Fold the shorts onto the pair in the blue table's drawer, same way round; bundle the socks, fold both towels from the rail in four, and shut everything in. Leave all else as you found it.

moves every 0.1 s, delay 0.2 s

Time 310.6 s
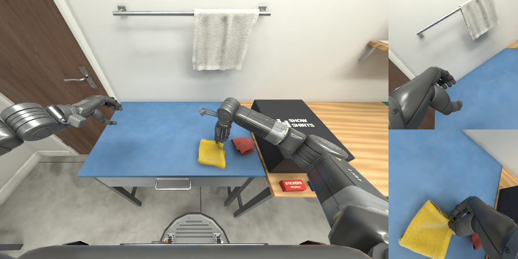C549 R533637351492590457518544588000t516542623i521556626m504554624r488549622l472551609e595587301 L425588347524589538485542411047t515484625i521423626m504422626r488422622l472420610e365553242 E500548

R502497498
hold
hold
hold
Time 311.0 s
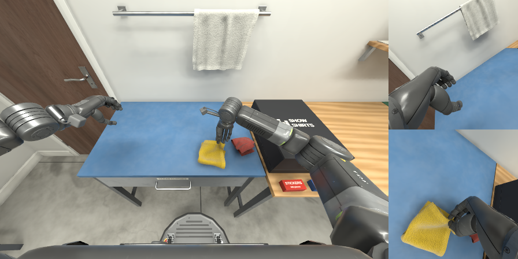C549 R533634349490591459521542588000t516542623i521556626m504554624r488549622l472551609e597586300 L425588347524589538485542411047t515484625i521423626m504422626r488422622l472420610e365553242 E500548

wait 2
R501504498500501500500
R500508497499503501500
R500510496498503501500
R500510496497503501500
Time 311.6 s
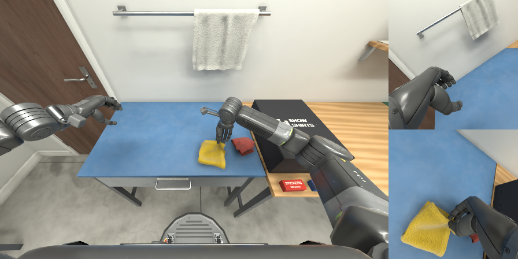C549 R534635349490591459522542588000t516542623i521556626m504554624r488549622l472551609e597587300 L425588347524589538485542411047t515484625i521423626m504422626r488422622l472420610e366553242 E500548

R501510496498503501500
R501510496498503501500
R501510499498502501500
R500510501498501501500
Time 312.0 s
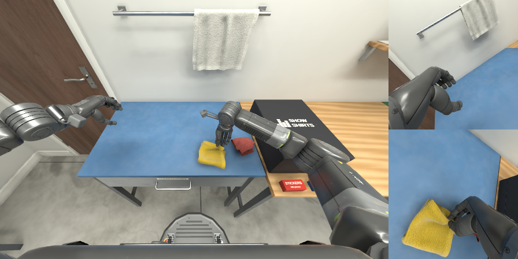C549 R533640347487589456525546585000t516542623i521556626m504554624r488549622l472551609e597589299 L425588347524589538485542411047t515484625i521423626m504422626r488422622l472420610e366553241 E500548

R500510502498500501500
R500509502498500500500
R501506501
hold
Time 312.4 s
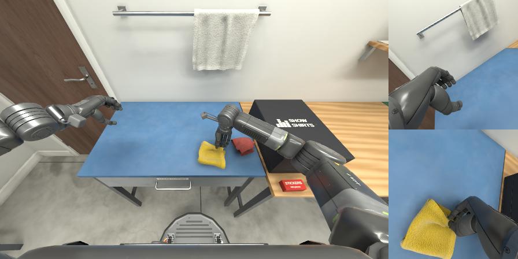C549 R533644348485587454526549583000t515542623i521556626m504554624r488549622l472551609e596591299 L425588347524589538485542411047t515484625i521423626m504422626r488422622l472420610e365553242 E500548

hold
hold
hold
R500492496502499500500
R499485494505498499500
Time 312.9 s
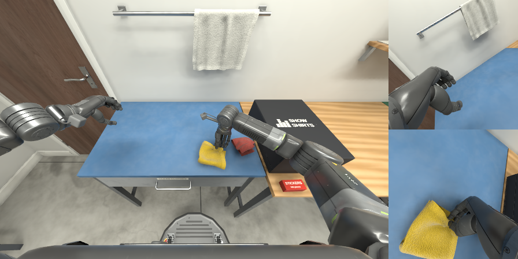C549 R533646348485587453526549583000t515542623i521556626m504554624r488549622l472551609e595591299 L425588347524589538485542411047t515484625i521423626m504422626r488422622l472420610e366553242 E500548

R499481493506498498500
R499481492506499498500
R499481493506499499500e507491501
R500482493506498499500
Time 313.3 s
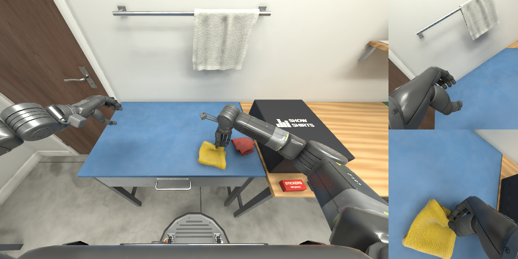C549 R532641346488590457525544586000t515542623i521556626m504554624r488549622l472551609e597590298 L425588347524589538485542411047t515484625i521423626m504422626r488422622l472420610e365553242 E500548

R499483489506499498500
R498485485507499498500
R498485484508499498500
R498486484508499498500
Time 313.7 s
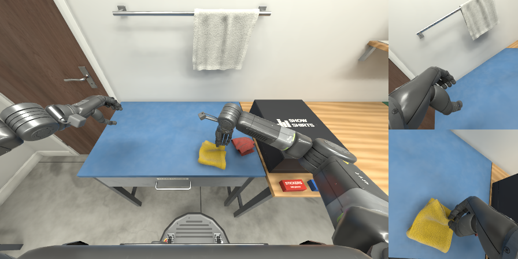C549 R532634343490593466525535590000t516542623i521556626m504554624r488549622l472551609e600587298 L425588347524589538485542411047t515484625i521423626m504422626r488422622l472420610e365553241 E500548

R498486484508500498500
R498486483508500498500
R498486484507499498500
R497487483507499498500
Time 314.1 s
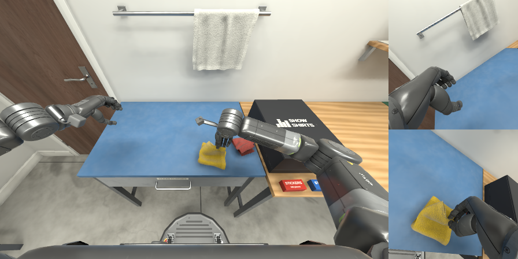C549 R531628337494597478525523594000t516542622i522556626m504554624r488549622l472551609e602587297 L425588347524589538485542411047t515484625i521423626m504422626r488422622l472420610e365553242 E500548

R497492482508500498500
R497499480508500498500
R496502479509500497500
R496502479509500497500
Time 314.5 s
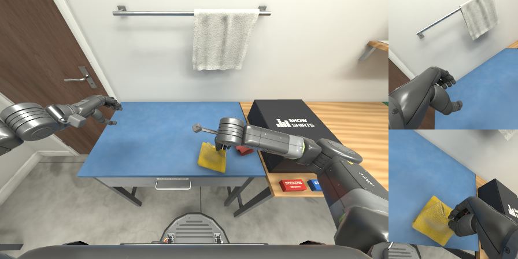C549 R529623330497599489525511596000t515543622i522556626m504554624r488549622l472551609e602587297 L425588347524589538485542411047t515484625i521423626m504422626r488422622l472420610e366553242 E500548

R496501479508500498500e493505502
R496502479508500498500e492504504
R496506481508500498500e491497508
R496511483507500498500e489485515
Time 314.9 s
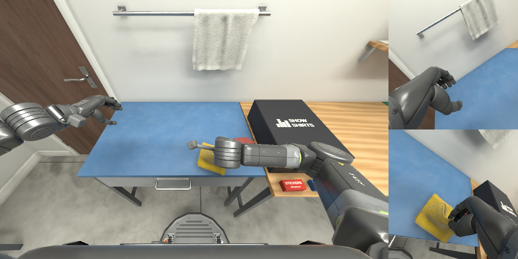C549 R527624322501600502525498597000t515543622i522556626m504554624r488549622l472551609e599590297 L425588347524589538485542411047t515484625i521423626m504422626r488422622l472420610e366553242 E500548

R496513484507500498500e484472523
R497512486506500498500e478467526
R500508491e484477517
Re494491506
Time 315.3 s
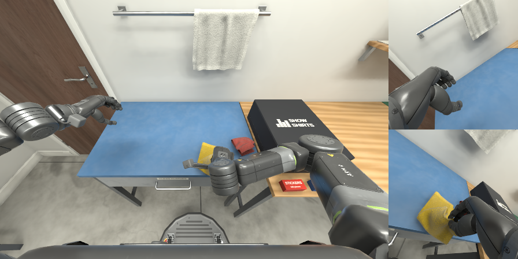C549 R525628315503599514525486596000t515543622i522556626m504554624r488549622l472551609e594584304 L425588347524589538485542411047t515484625i521423626m504422626r488422622l472420610e365553242 E500548

R502500499500500500500
hold
hold
hold
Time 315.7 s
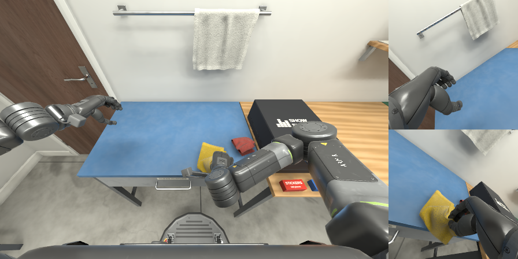C549 R525630312505598517525482595000t515543622i522556626m504554624r488549622l472551609e590578308 L425588347524589538485542411047t515484625i521423626m504422626r488422622l472420610e366553242 E500548

R502499507495500501500
R504498515490500502500
R505496518488500503500
R505496518489500504500
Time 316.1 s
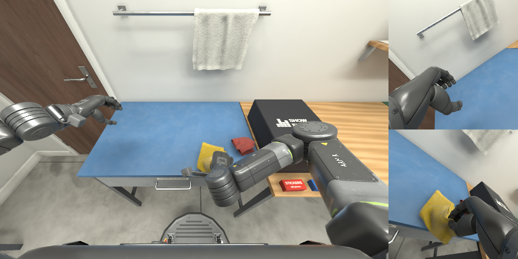C549 R525630313504599515525485596000t515543622i522556626m504554624r488549622l472551609e591577308 L425588347524589538485542411047t515484625i521423626m504422626r488422622l472420610e366553242 E500548

R505497517489500504500
R505497517489500503500
R505500516490500503500
R504503516491500503500e508493497
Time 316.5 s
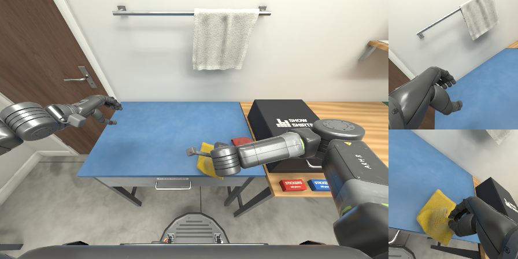C549 R527629320500600497525503597000t515543622i522556626m504554624r488549622l472551609e599572305 L425588347524589538485542411047t515484625i521423626m504422626r488422622l472420610e365553242 E500548

R504504516492500503500
R505504516492500502500
R505505515492500502500
R505505515492500503500
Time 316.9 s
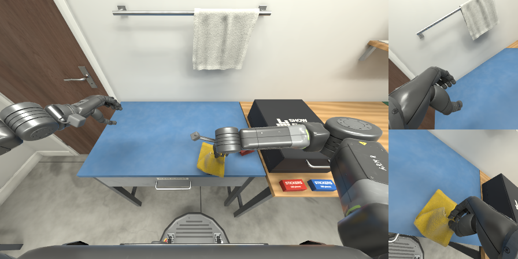C549 R528630327496598483525517595000t515543622i522556626m504554624r488549622l472551609e603569303 L425588347524589538485542410047t515484625i521423626m504422626r488422622l472420610e366553242 E500548

R505505515492500503500
R505505516492500502500
R504507515493500502500
R504509513493500502500
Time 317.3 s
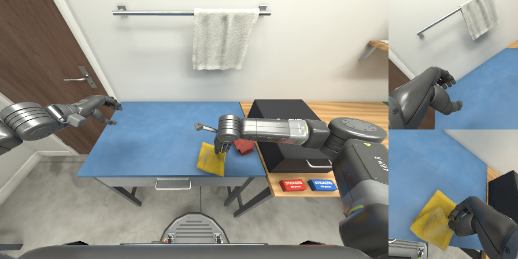C549 R530632333492595471524530592000t515543622i522556626m504554624r488549622l472551609e604569303 L425588347524589538485542411047t515484625i521423626m504422626r488422622l472420610e365553242 E500548

R504509512493500502500
R504509513494500502500
R504509513494500502500
R505510513494500502500
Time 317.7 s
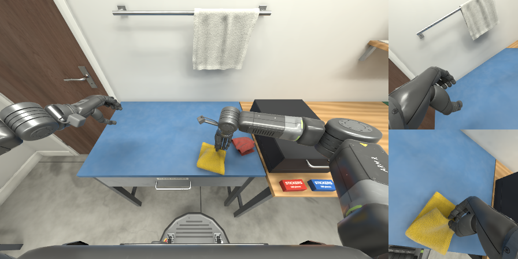C549 R531636339490591460523541588000t515543622i522556626m504554624r488549622l472551609e602571303 L425588347524589538485542411047t515484625i521423626m504422626r488422622l472420610e365553241 E500548

R505510512495500501500e494501503
R504511510496500501500
R503511510497500501500
R504511509497500501500
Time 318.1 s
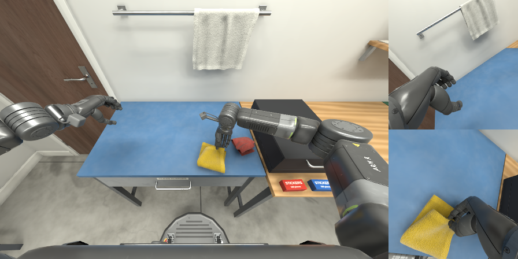C549 R532640344488587452522549584000t515542622i522555626m504554624r488549622l472551609e600572304 L425588347524589538485542411047t515484625i521423626m504422626r488422622l472420610e365553241 E500548

R503506506
R502502502
hold
hold
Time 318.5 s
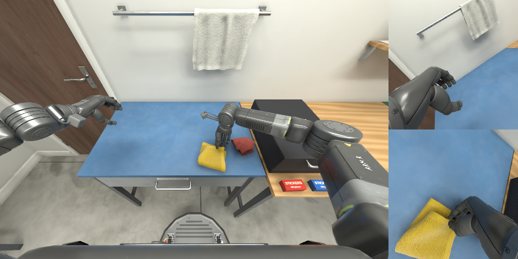C549 R533645348487585448521553582000t515542622i522555626m504554624r488549622l472551609e597574305 L425588347524589538485542410047t515484625i521423626m504422626r488422622l472420610e366553241 E500548

R500491497503502504500
R498483495505505507500
R498479493505506508500
R497479493505505509500
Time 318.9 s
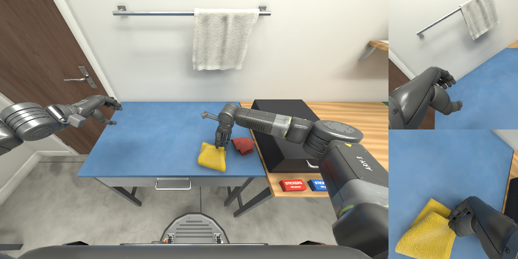C549 R533643347484585450521552583000t515542622i522555626m504554624r488549622l472551609e599574304 L425588347524589538485542410047t515484625i521423626m504422626r488422622l472420610e366553241 E500548

R497479494505505509500
R498481494505505508500
R499488496503503505500
R500495498
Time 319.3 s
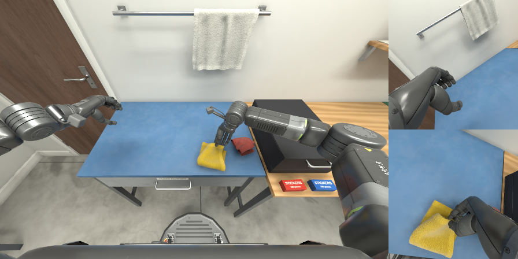C549 R531635345470586459522548585000t515543622i522555626m504554624r488549622l472551609e606573300 L425588347524589538485542411047t515484625i521423626m504422626r488422622l472420610e365553242 E500548

hold
hold
hold
hold
hold
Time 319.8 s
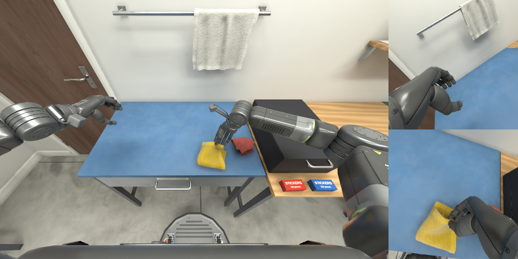C549 R530632345465586462522547586000t515543622i522555626m504554624r488549622l472551609e608572298 L425588347524589538485542411047t515484625i521423626m504422626r488422622l472420610e365553241 E500548

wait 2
R499502501498504501500
R497505503497508501500
R496507504496510501500e493502505
R496507504496510502500
R495507503496509502500
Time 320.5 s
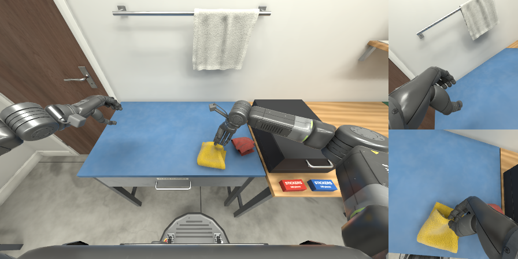C549 R529633345462584462526549583000t515543622i522555626m504554624r488549622l472551609e607573299 L425588347524589538485542411047t515484625i521423626m504422626r488422622l472420610e365553242 E500548

R496507503496509502500
R499508503496505501500
R503510503497501500500
R505511502497499499500
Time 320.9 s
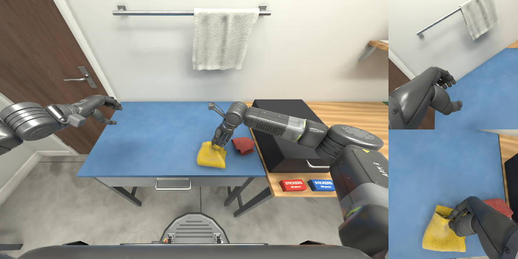C549 R527636347455581462536555575000t515543622i521555626m504554624r488549622l472551609e604574301 L425588347524589538485542411047t515484625i521423626m504422626r488422622l472420610e365553241 E500548

R506511502497498499500
R507509502497495497500
R508508501498491494500
R509507500498488493500
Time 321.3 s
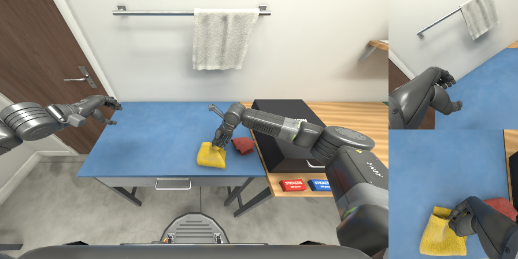C549 R528641348456579458536558573000t515543622i522555626m504554624r488549622l472551609e603576301 L425588347524589538485542411047t515484625i521423626m504422626r488422622l472420610e365553241 E500548

R509506500498489493500
R506504500499493495500
R503501500
hold
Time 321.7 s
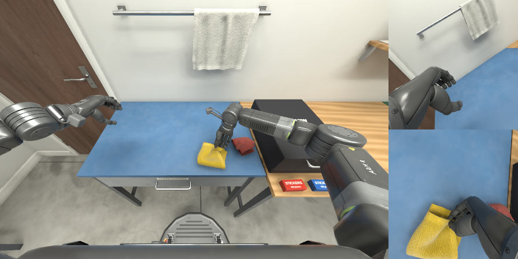C549 R532644348470581450531558576000t515542622i522555626m504554624r488549622l472551609e599576303 L425588347524589538485542411047t515484625i521423626m504422626r488422622l472420610e366553241 E500548

hold
R502498498502501502500 L518506503495501499500t500498500i500502500m500502500r500505500l500504500
R503497497503501503500 L534514507490502498500t500491499i500504499m500503499l500505500
R504497498503501504500 L541517509488502498500t500496500i500503500m500503500r500502500l500500499e508507544
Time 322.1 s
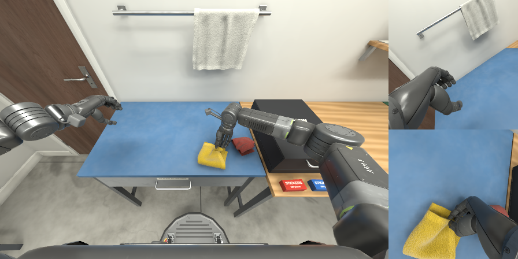C549 R533645348473582450530557576000t515543622i522555626m504554624r488549622l472551609e599576304 L425588347524589537486542410046t515484625i521423626m504422626r488422622l472420610e366553242 E500548

R503496498502501504500 L541517509488502498500t500495500i500503500m500502500r500501500l500502500
R504496497502501504500 L540516509488502498500t501488498i500507499m500504499
R503497497503501504500 L539518507487502498500t500499500i500501500m500501500
R503497497503501503500 L540517507488502498500t500504500m500501500l500501500
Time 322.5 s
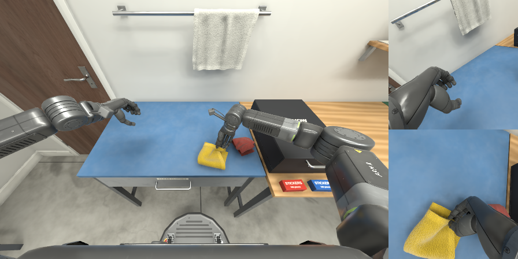C549 R533644348467582453528556578000t515542622i522555626m504554624r488549622l472551609e603576301 L442596350529594520484526405036t515477624i521427625m504426625r488426622l472423609e368557258 E500548

R503496496503501503500 L540517508488502498500
R503496496503501504500 L540517508488502498500e523505539
R503496497503501504500 L540517508488502497500
R502496497502501504500 L537517506488501498500
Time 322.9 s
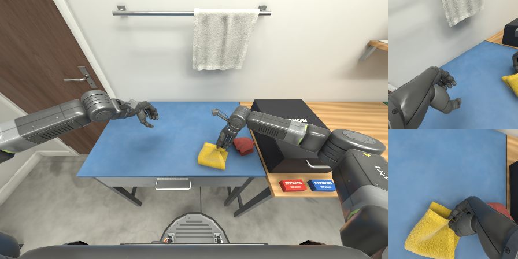C549 R534643347463582457527554580000t515542622i522555626m504554624r488549622l472551609e607576298 L459604353532595501481508402036t515478624i521427625m504427625r488427622l473425609e376561276 E500548

R502497497502501504500e508497494 L535518503487500499500
R501498496502501504500 L533519502486500500500
R502497496503502504500 L534519502486501500500
R501497496502502504500 L534519502486501500500
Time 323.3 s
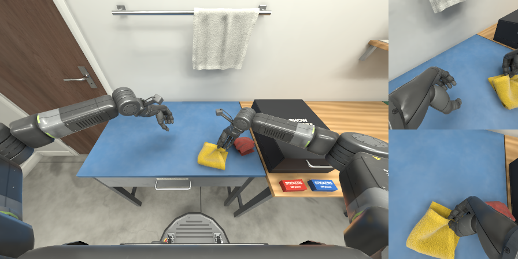C549 R535641346458581460525553581000t515542622i522555626m504554624r488549622l472551609e610576295 L473611355534593485480492402037t515479624i521427625m504427625r488427622l473425609e387563291 E500548

R501498497502501504500 L534519502486500500500
R501498497502501504500 L533519503486500500500
R501497496502501504500 L533520503486500499500
R501497496502501504500 L533519502486500499500e540509518
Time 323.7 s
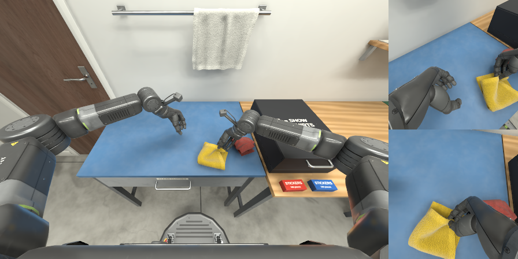C549 R535641345452580464523551583000t515542622i522555626m504554624r488549622l472551609e613576292 L489621355534586462479468408037t515479624i521427625m504427625r488427622l473425609e402567302 E500548

R500498496502501504500 L531518501487500500500
L519510501493500500500
R500498499501500501500
R499498499 L499499499500500500500
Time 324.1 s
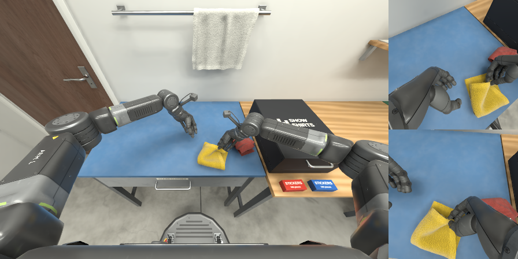C549 R535640343447578467522550584000t515542622i522555626m504554624r488549622l472551609e616577289 L503629356534577446478450416037t515479624i521427625m504427625r488427622l473425609e418572310 E500548

hold
L499499499
hold
hold
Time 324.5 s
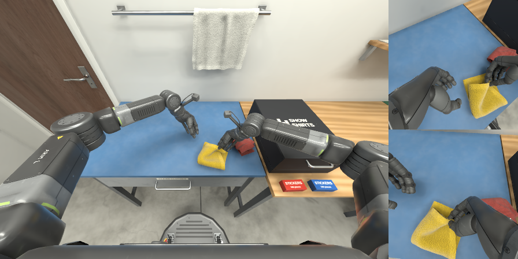C549 R535640344446578468521550584000t515542622i522555626m504554624r488549622l472551609e616577288 L503629356534576445478450416037t515479624i521427625m504427625r488427622l473425609e421572311 E500548

R499499499 L499499500
R498499499 L498498500
hold
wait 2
R498490495502501499500 L501498496
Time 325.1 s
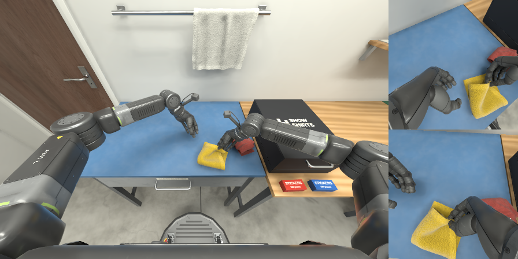C549 R535640344446578468521550584000t515542622i522555626m504554624r488549622l472551609e616577288 L503629356534576445478450416037t515479624i521427625m504427625r488427622l473425609e421572311 E500548

R496482490504502499500 L503496493500501500500
R495479487505502499500 L503495491500502500500
R496479487504501499500 L503495491
R495479488504501499500 L503495492501501500500
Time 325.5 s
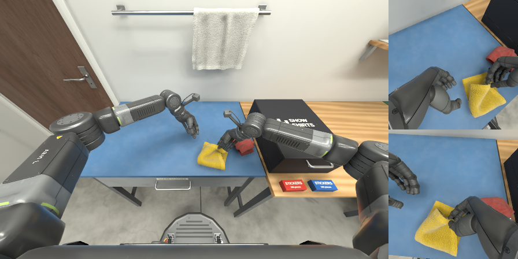C549 R534636341447580472524546585000t515543622i522555626m504554624r488549622l472551609e617576287 L504628354534576445477450417037t515479624i521427625m504427625r488427622l473425609e421572310 E500548

R496481489504501499500 L503495492500502500500
R497488493503501499500
hold
R499498499 L500499499
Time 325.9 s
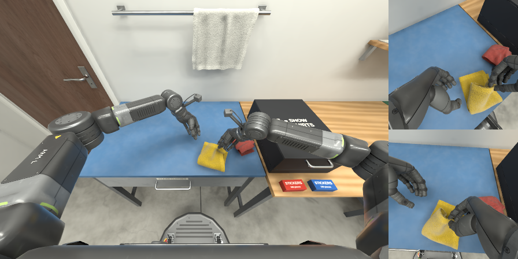C549 R533628337447582477526541588000t515543622i522555626m504554624r488549622l472551609e620573286 L506627352532576444475450417037t515479624i521427625m504427625r488427622l473425609e420572311 E500548

hold
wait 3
R499499498
hold
R499499499
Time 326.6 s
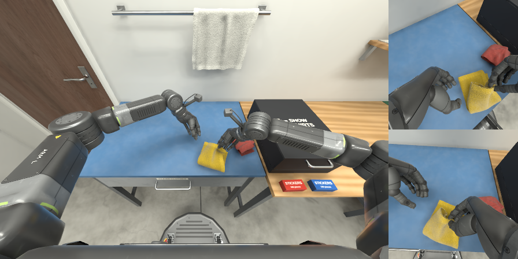C549 R532627337447582478526540588000t515543622i522555626m504554624r488549622l472551609e620573286 L506627351532576444475450417037t515479624i521427625m504427625r488427622l473425609e420572311 E500548

hold
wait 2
R498502502498501500500
R497505506497502501500
R497507507496502501500
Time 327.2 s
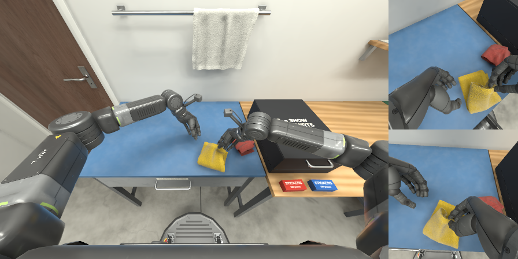C549 R532628337447582478526540588000t515543622i522555626m504554624r488549622l472551609e620573286 L506627351532576444475450417037t515479624i521427625m504427625r488427622l473425609e420572311 E500548

R497506507496502501500
R497506507497503501500
R497507507497503501500 L499498498
R498508507496502501500e493500507
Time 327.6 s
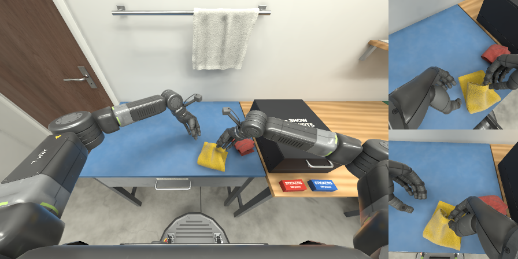C549 R531630340446580475528546585000t515543622i522555626m504554624r488549622l472551609e617575288 L506627351532576444475449417037t515479624i521427625m504427625r488427622l473425609e420572311 E500548

R498509507495501500500
R498509507495501500500
R498510506496501500500
R499506504 L500499499
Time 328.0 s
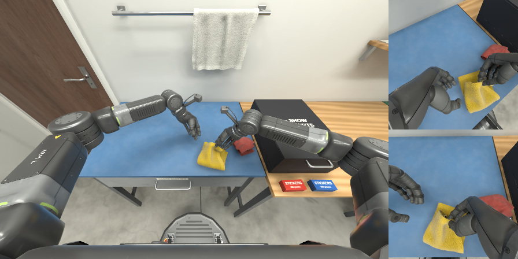C549 R531634343444578472530550581000t515543622i522555626m504554624r488549622l472551609e615575291 L506627351532576444475450417037t515479624i521427625m504427625r488427622l473425609e420571311 E500548

hold
R500498499500500499500
hold
R499499499
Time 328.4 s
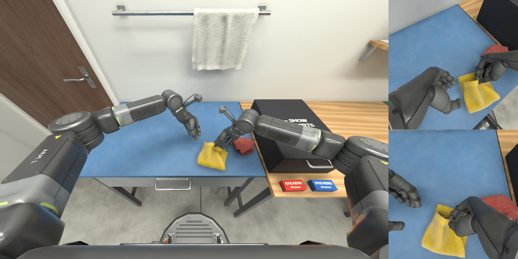C549 R530637345444577469530554578000t515543622i521555626m504554624r488549622l472551609e613577292 L506627351532576444475449417037t515479624i521427625m504427625r488427622l473425609e420572310 E500548

hold
hold
R502501502498498498500
R505502504497496496500
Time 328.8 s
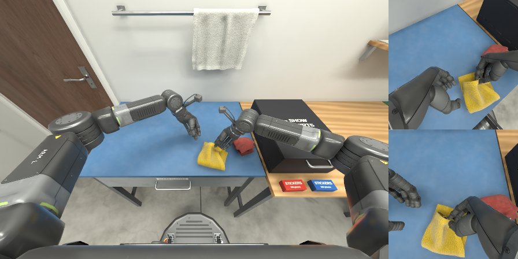C549 R530637345444577469531554578000t515543622i521555626m504554624r488549622l472551609e612577292 L506627351532576444475450417037t515479624i521427625m504427625r488427622l473425609e420572310 E500548

R506502505497495495500
R506503505497494495500
R506503504496494495500
R506503504496494495500
